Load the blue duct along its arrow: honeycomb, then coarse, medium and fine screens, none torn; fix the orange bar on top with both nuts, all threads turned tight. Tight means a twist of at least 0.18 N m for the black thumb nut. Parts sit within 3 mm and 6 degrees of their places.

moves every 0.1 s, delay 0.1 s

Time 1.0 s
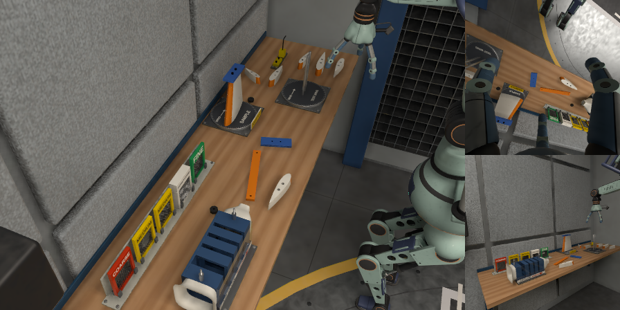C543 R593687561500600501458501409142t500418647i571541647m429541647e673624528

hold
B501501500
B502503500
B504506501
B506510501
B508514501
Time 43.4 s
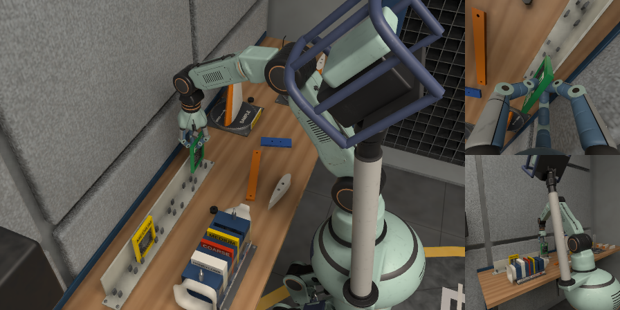C543 R466738523500600500403500526006t500486646i506507643m494507644e536641481

R516459487501481500500i486482487m515482486
R516463485501481500500
R515468482500481499500t500523486
R515473477500481499500
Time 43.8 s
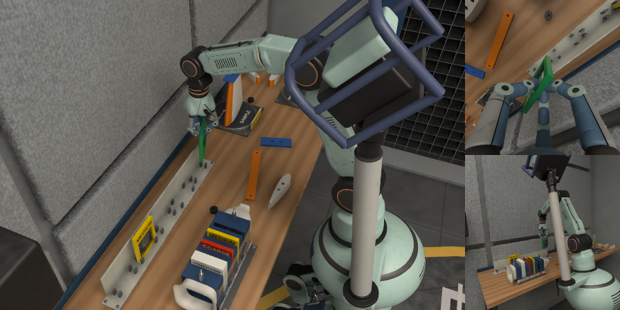C543 R473720517499600501400499497006t500485646i506507643m494506644e547633474

R514480471500481500500t500524486i487482487m514481486
R514486465500481500500
R513493461500481499500
R513497458500481499500t500524485i488482488m513481487
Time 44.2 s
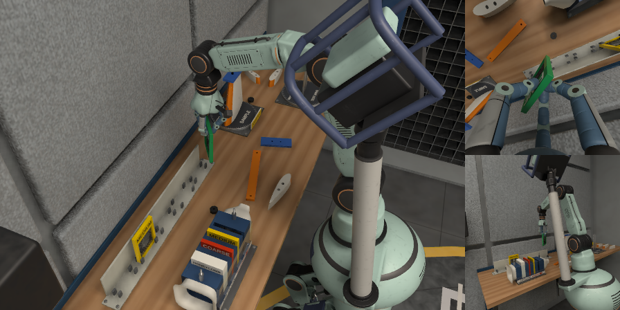C543 R480713503499600502405500468006t500485646i506506643m494506644e557628467

R513499456500481500500
R513499455500481500500i489481488m512481487
R513499455500481500500
R513500455500481500500
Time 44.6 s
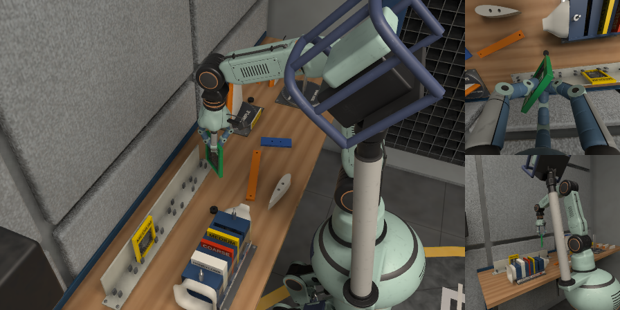C543 R485712487499600502416500445006t500485646i506506643m494506644e566626463

R513500455499481499500t500525485i490481489m511481488
R513499455499481499500
R513500455500481500500
R513500455500481500500t500525484i491481489m510480488
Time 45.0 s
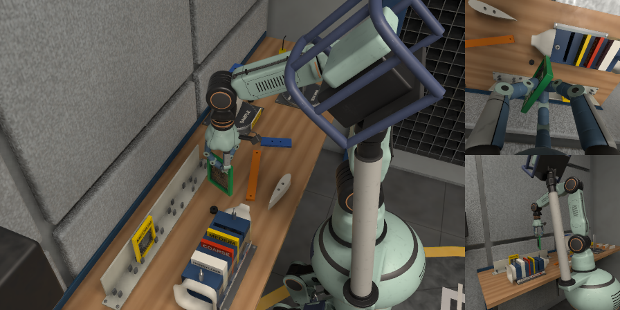C543 R492712465499600503439501421006t500485646i506506644m493506644e577624462

R513501455499481499500
R510510462499484499500t500526484i492481490
R507524474499489500500
R504529486499494500500i493481490m509480489
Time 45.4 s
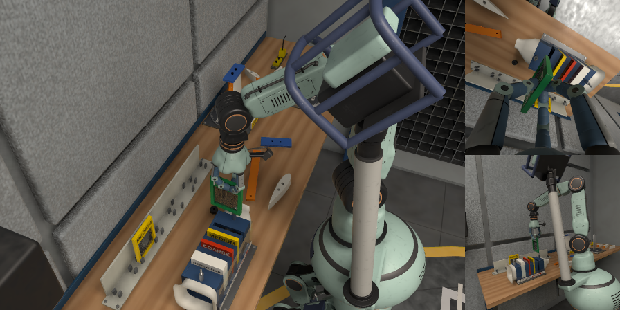C543 R498716447498600503461502408006t500485646i506506644m493506644e577625464

R501525495
R500516499
hold
R500501500
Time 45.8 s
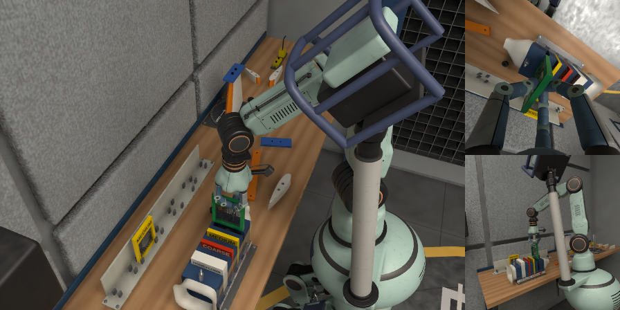C543 R498725445498600502464501407006t500485646i506506644m493506644e575625464

hold
hold
R500501500
R500503500
R500504499
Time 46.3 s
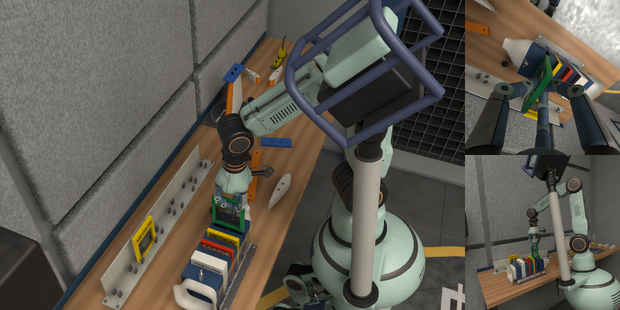C543 R498726445498600502464501407006t500485646i506506644m493506644e574625463

R500504499
R500504499t500527483i494481491
R500504500
R500504500
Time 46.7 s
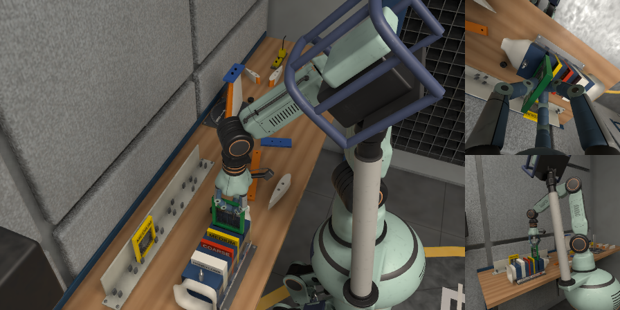C543 R498727445498600502464501407006t500485646i507506644m493506644e573625463

R501505500
hold
R500501500
hold
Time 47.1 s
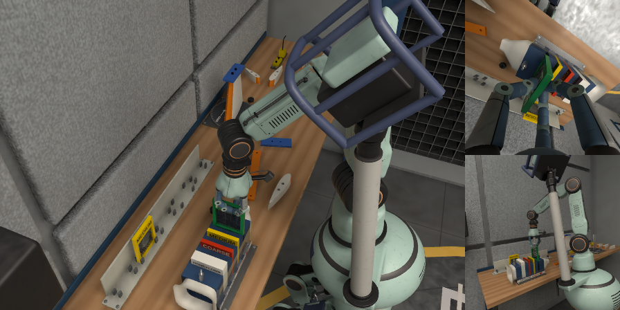C543 R499729445498600502464501407006t500485646i507506644m493506644e573625463

hold
R499506500
R499513500501500500500
R499521500501500499500
R499528500
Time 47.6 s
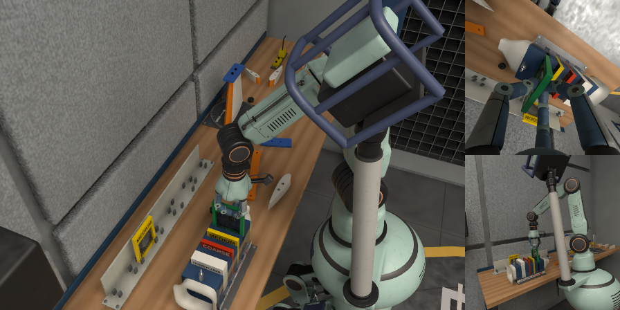C543 R498733445499600503464502407006t500485646i507506644m493506644e571625463

R500531501
R500531501t500528482m508481490
R500526500
R500519500
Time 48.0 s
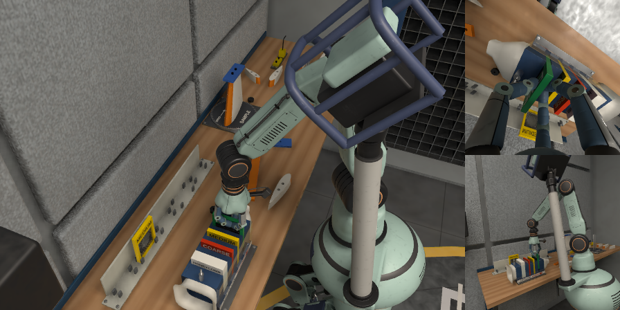C543 R498747445499600503464502407006t500485646i507506644m493506644e560627460

R500513501
R500509501
hold
hold
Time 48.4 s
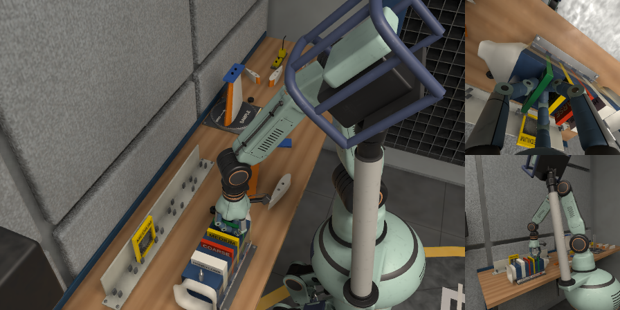C543 R498751445499600503464502407006t500485646i507506644m493506644e557628460

hold
Rt500515492i495492496m506492495
R500499500t500499500i499500500m501500500
R500498500t500498500i502501500m498501500
R499496500t500496500i504502500m496501500
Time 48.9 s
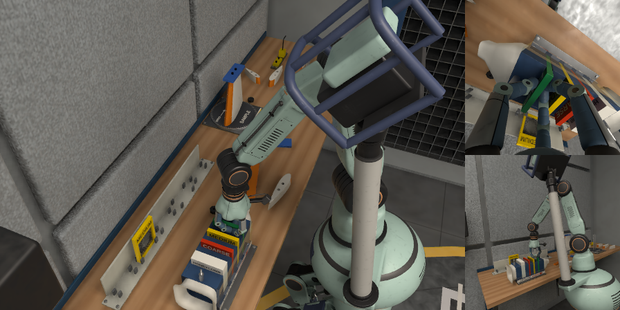C543 R498751445499600503464502407010t500482647i507507645m493507645e558628460

R500489500t500490500i512505501m488506501
R500481501500501500500t500478499i524512501m474512501
R501471505500506500500t500484500i520510502m480510502
R503465512500512500500t500492500i513506501
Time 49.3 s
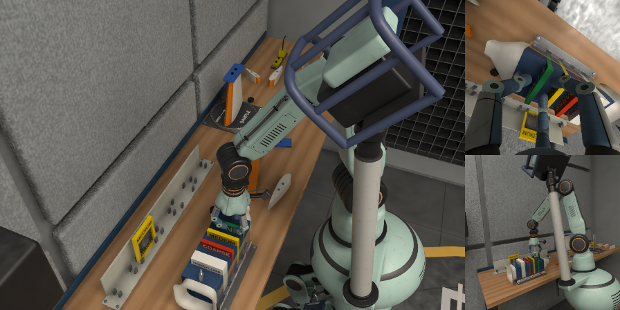C543 R498745445499600503462502407043t500467646i523515646m476515646e561627461

R506473527500516500500
R509486541499517500500
R511495550500517500500
R512499553500518500500
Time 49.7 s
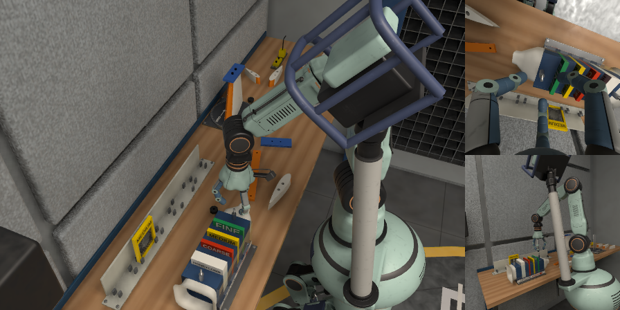C543 R502735462499600502439501421057t500463647i531518646m469518647e574625462

R512500554500518500500
R512501555501518499500
R512501555501518499500
R512501555501518500500
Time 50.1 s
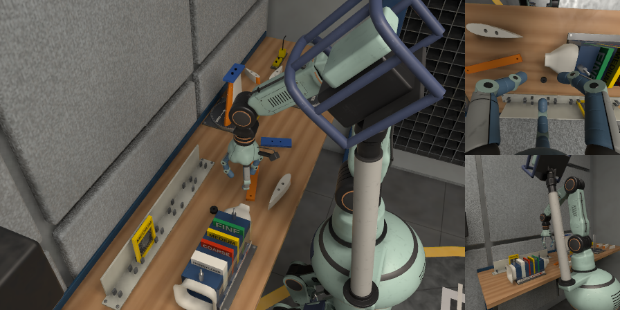C543 R506735485500600501420500440057t500463647i531518646m469518647e574625460

R513501555501518500500
R512503554501518500500
R512508551501518499500
R510513546501518499500
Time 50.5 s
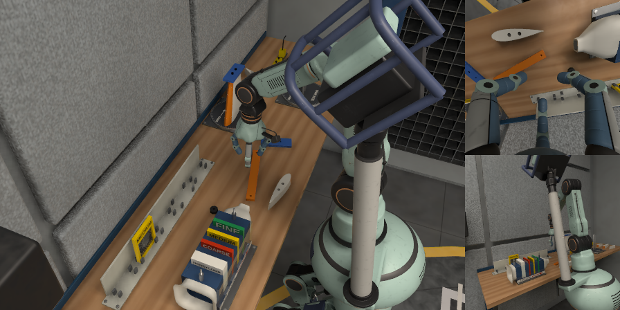C543 R511736508500600501407500464057t500463647i531518646m469518647e567626463

R509520539500519500500
R508527533500519500500
R506534526501519500500
R504539518501518500500
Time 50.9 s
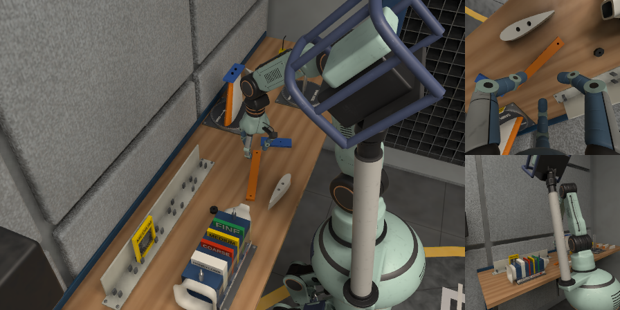C543 R514747523500600500400500492057t500463647i531518646m469518647e558629473

R503544511501516500500
R501544506500513500500
R501534502500508500500
R501522500
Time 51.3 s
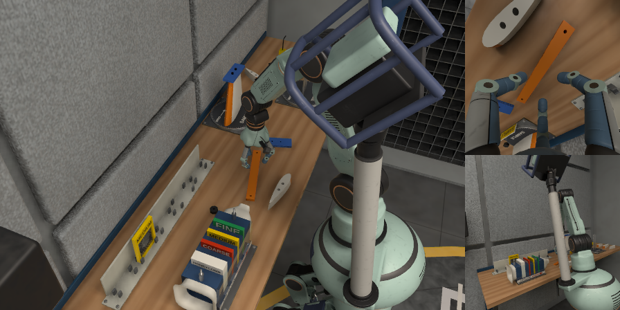C543 R515765526500600499401500512057t500463647i531518646m469518647e548635484

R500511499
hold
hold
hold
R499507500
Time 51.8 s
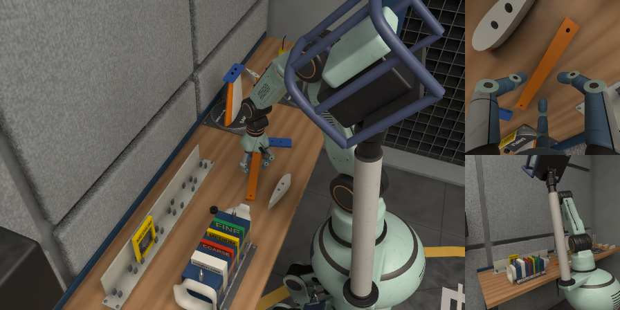C543 R515768526500600500401500512057t500463647i531518646m469518647e547636485

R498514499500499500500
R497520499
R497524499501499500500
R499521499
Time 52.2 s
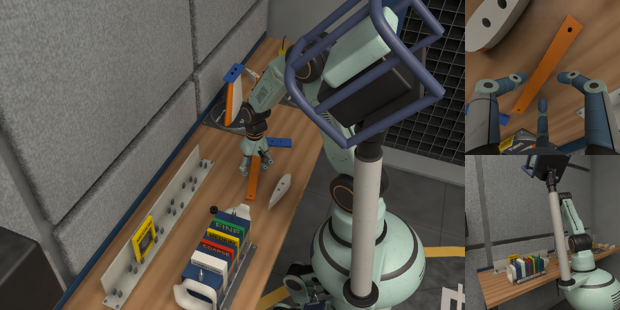C543 R514774526500600500401500511057t500463647i531518646m469518647e542640490

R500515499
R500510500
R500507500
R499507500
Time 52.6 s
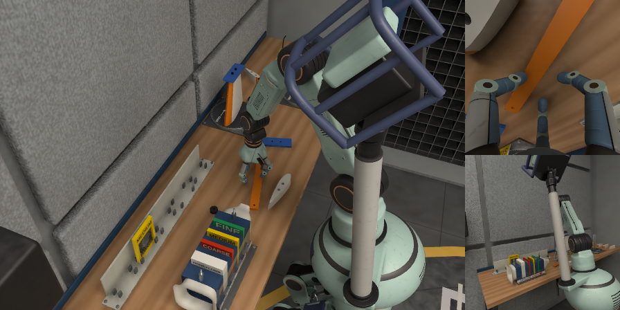C543 R514779525501600501401501510056t500464645i531518646m469518647e540642492

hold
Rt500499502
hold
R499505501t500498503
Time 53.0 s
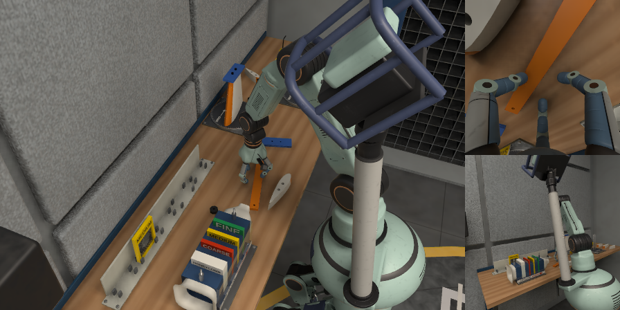C543 R514780525502600501401502510056t500464645i531518646m469518647e540642492

R499499501
R498491501499500503500
R499481500
R500473500500500502500
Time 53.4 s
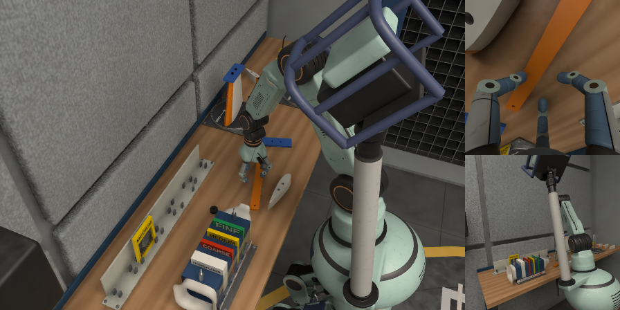C543 R514777526500600500401500510057t500462648i531518646m469518647e543640489

R500476499500500502500t500501499
R500483500
R500491501t500501499
hold
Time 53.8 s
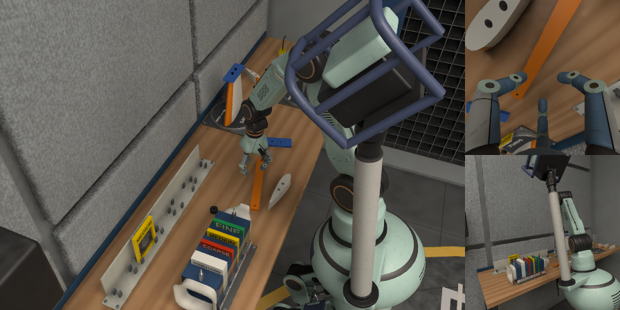C543 R514768525498600500401498510056t500463647i531518646m469518647e547636485

hold
R500500500
R501501500
R504506500
R507513500
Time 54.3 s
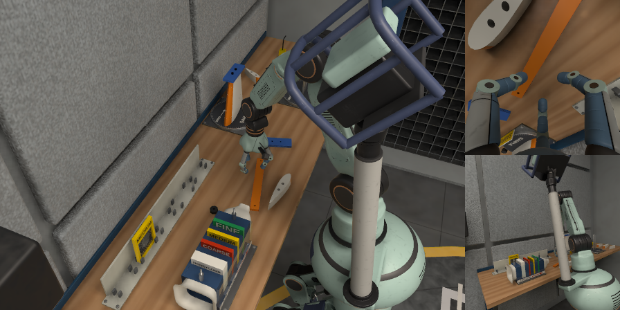C543 R514768526498600500401498510056t500464647i531518646m469518647e547636486

R510520501500500499500
R511525501
R507522500501500499500
R503517500
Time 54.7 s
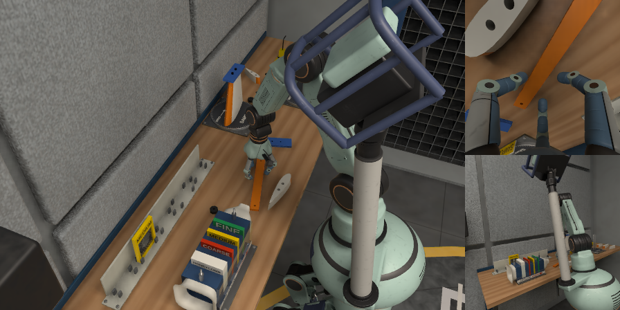C543 R518777526499600500401499510056t500464647i531518646m469518647e544639490

R501511500
R500507500
hold
R500501500
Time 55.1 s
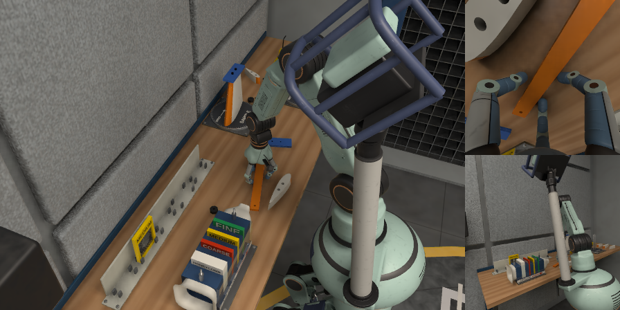C543 R518781526500600500401500510056t500464647i531518646m469518647e541642493

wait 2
Rt500513500i490494501m510494500
hold
Rt500513500i490494500m511493500
Rt500503499i497498499m502498499
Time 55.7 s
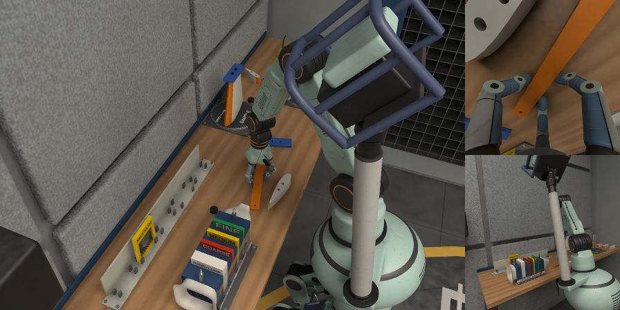C543 R518781526500600500401500510042t500472648i526515648m476515647e542642493

Rt500507497i492495496m506495497
Rt500511495i487491494m511492494
R500496500t500513495i487490494m512491494
R499488500t500512495i490491495
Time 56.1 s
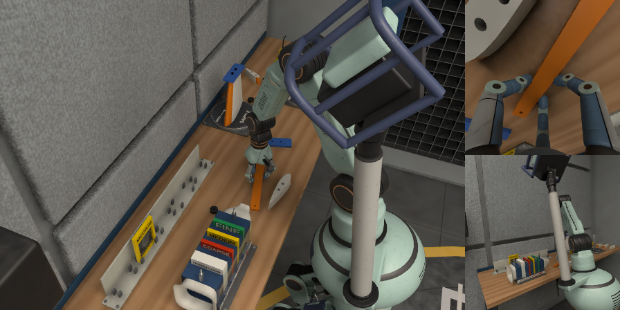C543 R518781526500600500401500510036t500473647i521515646m479514646e542642492

R499477500i493491496m507491496
R500465500
R500459500499500500500
R500457500i495491497m505490497
